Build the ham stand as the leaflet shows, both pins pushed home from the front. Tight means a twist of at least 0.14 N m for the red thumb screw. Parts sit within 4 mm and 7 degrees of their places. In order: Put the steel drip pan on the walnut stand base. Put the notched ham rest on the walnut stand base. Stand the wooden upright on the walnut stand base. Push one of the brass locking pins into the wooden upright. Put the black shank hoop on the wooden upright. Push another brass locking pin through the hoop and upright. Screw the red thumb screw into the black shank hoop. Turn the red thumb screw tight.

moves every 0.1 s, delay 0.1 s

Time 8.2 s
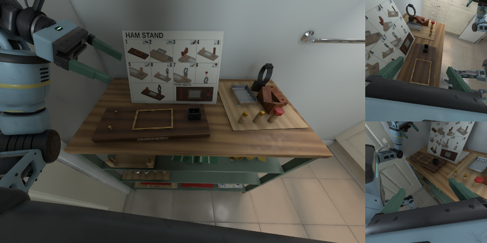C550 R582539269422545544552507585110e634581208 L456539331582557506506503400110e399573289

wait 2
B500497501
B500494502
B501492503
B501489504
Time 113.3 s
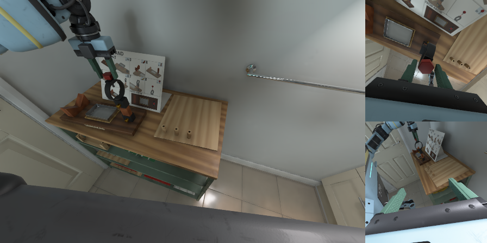C550 R583541279422545544552506585110e635582215 L431562358501600500599499515045e391525294

R500500500 L500500500500443501500
L500500500500443501500e501496500
L500500500500443501500
L500500500500443501500
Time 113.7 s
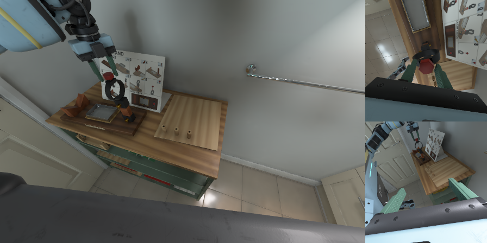C550 R583542279422544544552506585110e635582215 L431562358501600500553500585045e391524294

Re501500500 L500502500500443501500e501496499
L500500501501447501460
L500499500501467500460
L500499500500488500464
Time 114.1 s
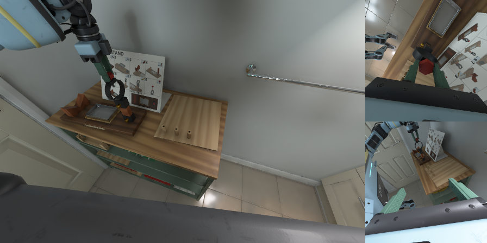C550 R583541279422545544552506585110e635582215 L431562358500600500484500599032e391523294

hold
L500499500500505500500
L500499499500525500500
L500499499500546499500
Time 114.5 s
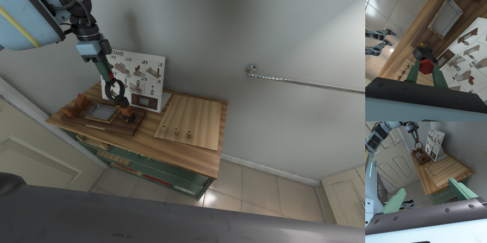C550 R583541279422545544552506585110e635582215 L431562358500600500498500600031e391523294

L500499500499555499500
L500500500499557499500
L501500499499557499500
L500500499499557499500e500500501
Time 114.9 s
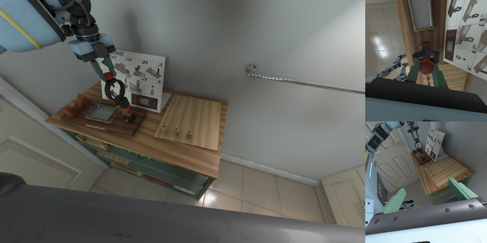C550 R583541279422545544552506585110e635582215 L431562358501600500566499575031e391524294

L500500499499557499500
L500500499499558499500
L500500499499558499500
L500500499498557499500
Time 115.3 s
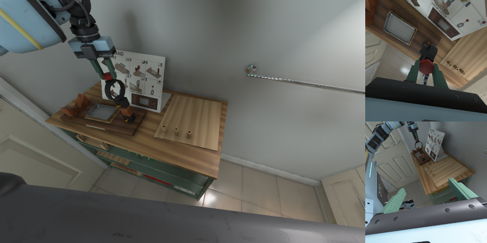C550 R583541279422545544552507585110e635582215 L431563358501600500599499486031e391526294

L500500499498557500500
L501500499499557500500e502499502
L500500498499557499500
L500499498498557499500
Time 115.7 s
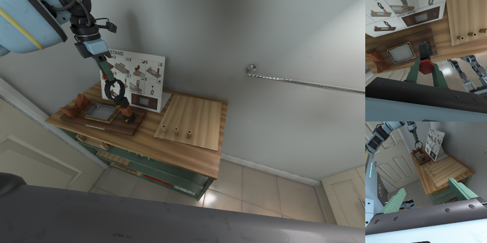C550 R583541279422545544552507585110e635581214 L431562358500600500562500422031e391525294

L500500499498558499500
L500500500498558500500
L500500499498557500500
L499500499498557500500e501499500
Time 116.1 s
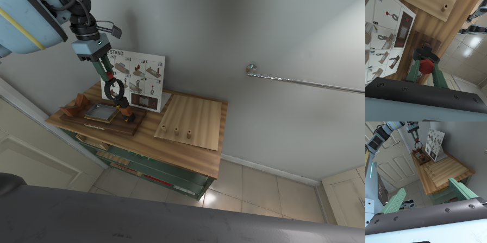C550 R583541279422545544552506585110e635581214 L431562358500600500480500402031e391527295

L499500499498557500500
L499500499498557500500
L499500499498557500500
L499500500499557501500
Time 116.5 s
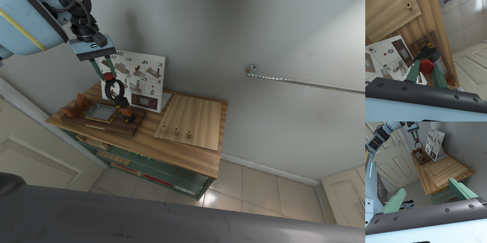C550 R583541279422545544552507585110e635582215 L431562358500600500412500452031e391528295

L500500500499557501500
L500500500499554500500
L499500500499534500500
hold
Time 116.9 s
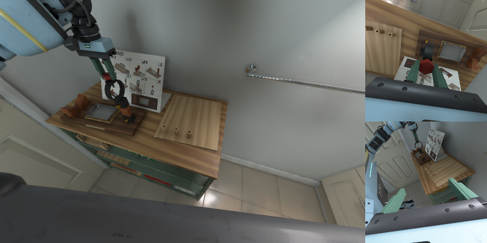C550 R583541279422545544552507585110e635582215 L431562358500600500405500530031e392529295

hold
hold
L500500499500500501515
hold
hold
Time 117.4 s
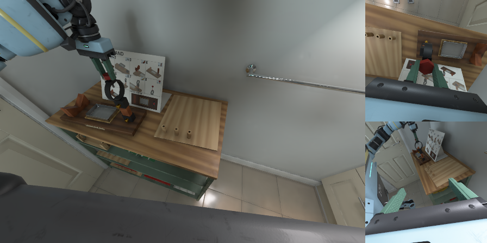C550 R583541279422545544552506585110e635582215 L431562358500600500406500534041e391529295

hold
L500500501500487501500e502495501
L500500500500464501500
L500499500500448501500
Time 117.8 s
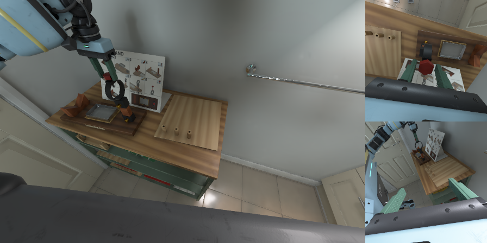C550 R583541279422545544552506585110e635582215 L431562358499600499404499526046e392528295

L500500500501443501500
L500500500501443501500
L500500500501443500500
L500500500501443500500e499496499
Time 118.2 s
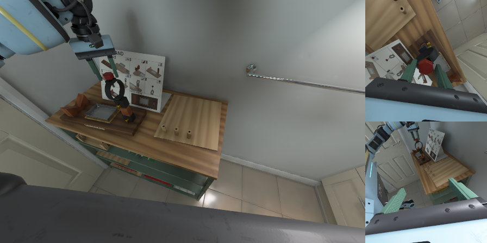C550 R583541279422545544552506585110e635582215 L431562358499600499421499438046e392528295

L500500499500443501500
L500500499500443501500
L500500500501443501500
L500500500501443500500
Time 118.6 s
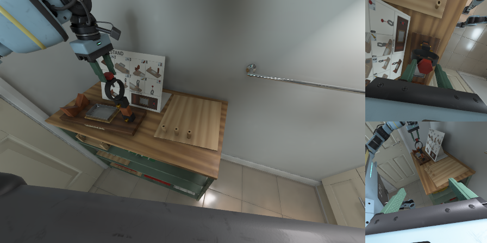C550 R583541279422545544552506585110e635582215 L431562358500600498486498401046e392526295

L500500500501443500500
L500501500500442501500e499496498
L500500500500442501500
L501499500501443501500
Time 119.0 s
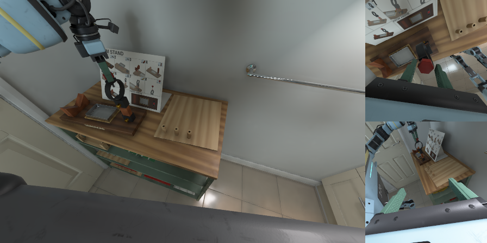C550 R583541279422544544552506585110e635582215 L431562358501600499575498434046e391526295

L500501500500443501500
L500500501500443501500
L500500501501443501500e499496499
L500500500501443501500
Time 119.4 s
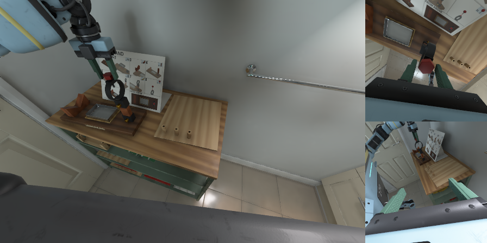C550 R583541279422545544552507585110e635582215 L431563358501600499599499514046e391525294

L500499499501443500500
L500500500500443501500
L500500501500443501500
Re501500500 L500500501501443501500e500495499
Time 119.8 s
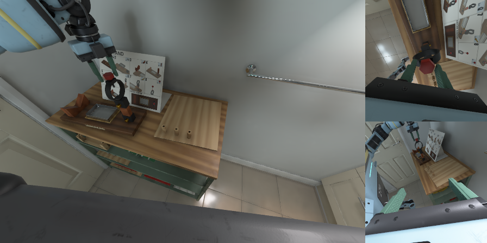C550 R583541279422545544552506585110e635582215 L431562358500600500553500585046e391524294

L500500500501443501500
L500500499500456500493
L500500500500479500500
L499500500500494500493
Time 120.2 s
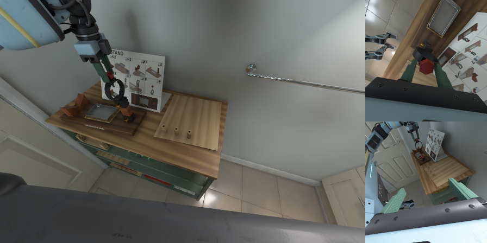C550 R583541279422545544552506585110e635581215 L431562358500600500487500599041e391523294

hold
L500500500500501500493
hold
hold
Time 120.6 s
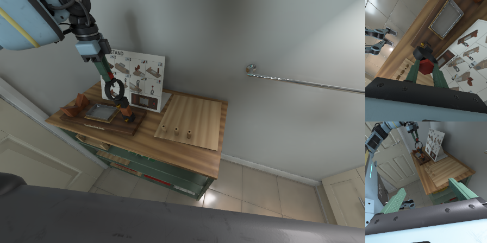C550 R583541279422545544552506585110e635582215 L431562358500600500482500598032e391523294

hold
L500500500500512500493
L500500500500535500500
L500500500500550499500
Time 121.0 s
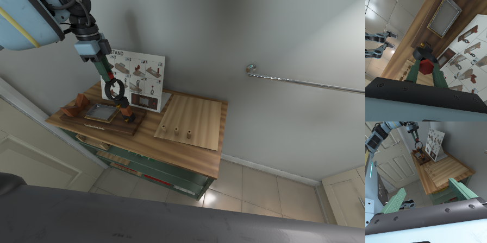C550 R583541279422545544552506585110e635582215 L431562358500600500497500600032e391523294

L501500500499554499500e500500499
L501500500499555499500
L501500499499555499500
L500500499499555499500
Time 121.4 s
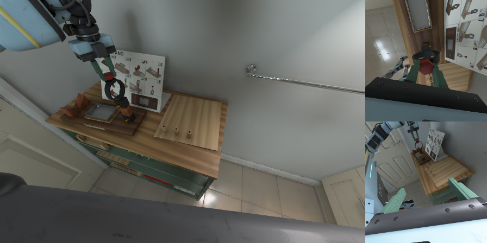C550 R583541279422545544552506585110e635582215 L431562358500600500572500570032e391524294

L500500499499555499500
L500500499499555498500
L500500499499555499500
L500500500499555499500e501500501
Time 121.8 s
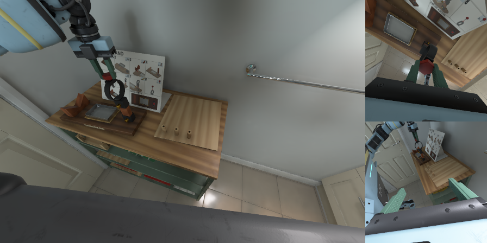C550 R583541279422545544552507585110e635582214 L431562358501600500600499494032e391525294

L501500500498556499500
L501500499498556499500
L500500499499555499500
L500500499499555499500
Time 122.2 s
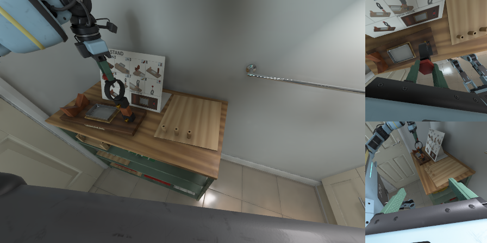C550 R583541279422545544552507585110e635582214 L431562358500600499561500421032e392526295

L500500499498555499500
L500500499498555499500e502500502
L500500499498555499500
L499500499498549499500
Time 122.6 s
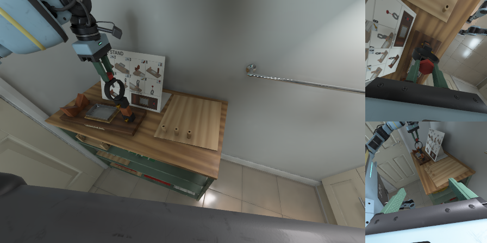C550 R583541279422545544552507585110e635581214 L431562358500600499472499404032e391527295

L499500499498538500500
L500500500499530500500
L500500500499528500500
L500500499499522500500
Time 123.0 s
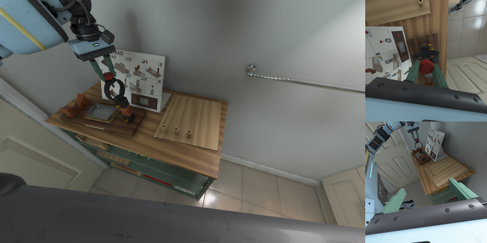C550 R583541279422545544552506585110e635581214 L431562358500600499434499425033e392527295

L500500499500513500500
L500500500500506500493
hold
hold
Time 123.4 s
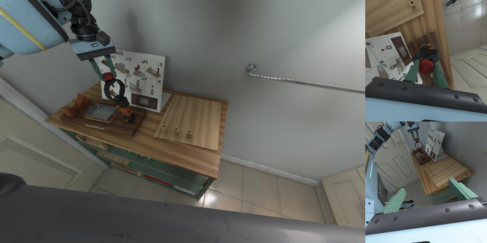C550 R583541279422545544552506585110e635581214 L431562358500600499424499435034e392528295

hold
hold
L500500500500502500521
hold
hold
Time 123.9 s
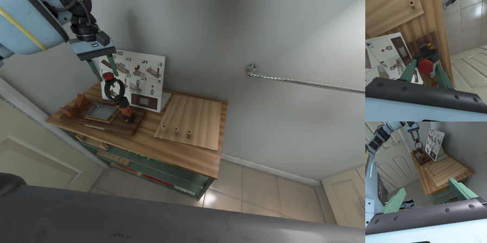C550 R583541279422545544552506585110e635581214 L431562358500600499423499436055e392528295

hold
L500497500
L500492500
L499484498e501486498
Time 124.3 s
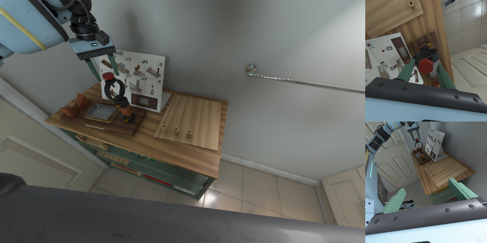C550 R583541279422545544552507585110e635581214 L431560358500600499423499436055e392527295

Re500500499 L498477494e500477494
L495474486e494474489
L492478475e484481482
L489480467e477486477
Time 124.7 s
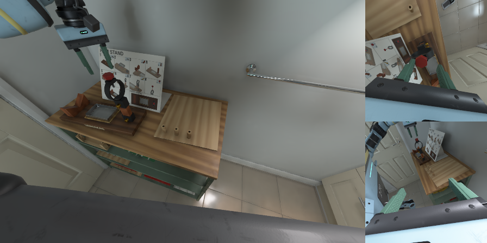C550 R583541279422544544552507585110e635582214 L430552353499600499423499437055e391520292

L487486462e475492476
L489489466e478498479
L493492476e486499486
L496496487
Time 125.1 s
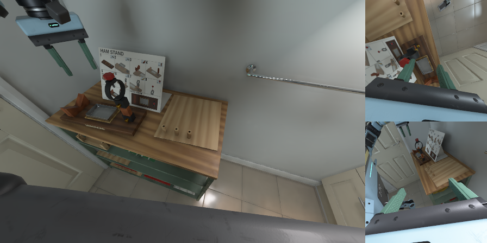C550 R583541279422544544552506585110e635582215 L425546339499600500423499437055e381516283

L498498495499500500500
hold
hold
hold
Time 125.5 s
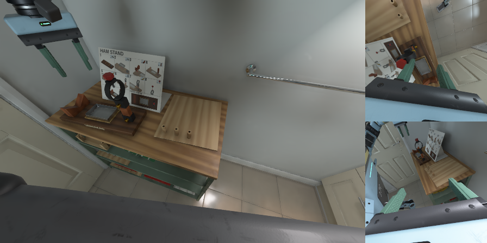C550 R583541279422545544552507585110e635582214 L424545336499600499423499436055e378516280

hold
hold
hold
hold
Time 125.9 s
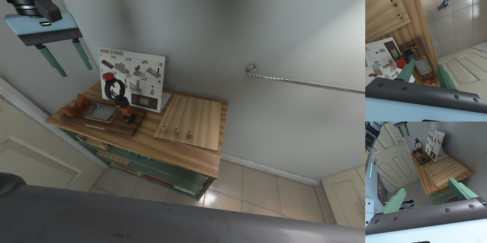C550 R583541279422545544552506585110e635582214 L424545336499600499423499437055e379516280

hold
hold
hold
hold
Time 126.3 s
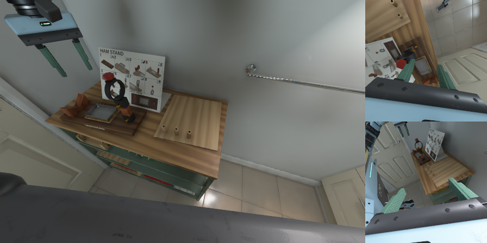C550 R583541279422545544552506585110e635582214 L424545336499600499423499437055e379516280

done
